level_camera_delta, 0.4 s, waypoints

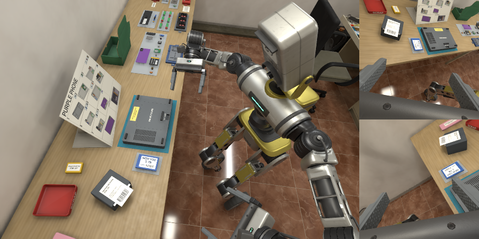R 65 620 591, -14 56 -82, -91 24 33, 110. L 140 574 117, -53 61 59, 58 -25 78, 110. Base. Camera 951, 5 82 58, 100 -6 0

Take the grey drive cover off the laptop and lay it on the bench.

R501500502500500500500 L499499502500500500500 B545497437
